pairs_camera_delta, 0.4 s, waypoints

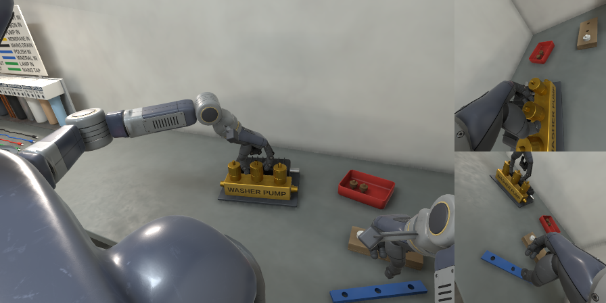R 300 211 561, 11 85 51, 0 -52 86, 28, tips 15 26 125, 24 68 126, 7 69 126, -10 41 66, -22 39 59. L 85 47 860, 11 85 51, -95 24 -21, 43, tips 15 -18 124, 24 -75 125, 6 -76 125, -9 -41 61, -22 -40 55. Base. Camera 594, -11 -85 -51

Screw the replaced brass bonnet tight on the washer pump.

R: position x=+0 y=+0 z=+0 thumb thumb_x=+0 thumb_y=+0 thumb_z=+0 index index_x=+0 index_y=+0 index_z=+0 middle middle_x=+0 middle_y=+0 middle_z=+0 ring ring_x=+0 ring_y=+0 ring_z=+0 little little_x=+0 little_y=+0 little_z=+0 | L: position x=+0 y=+1 z=+0 rotation rx=-4.5 ry=-34.3 rz=-20.6 grip=-1 thumb thumb_x=+0 thumb_y=+1 thumb_z=+0 index index_x=+0 index_y=+0 index_z=+0 middle middle_x=+0 middle_y=+0 middle_z=+0 ring ring_x=+0 ring_y=+0 ring_z=+2 little little_x=+1 little_y=+2 little_z=+4 | base forward=+0 left=+0 turn_left=+0.0
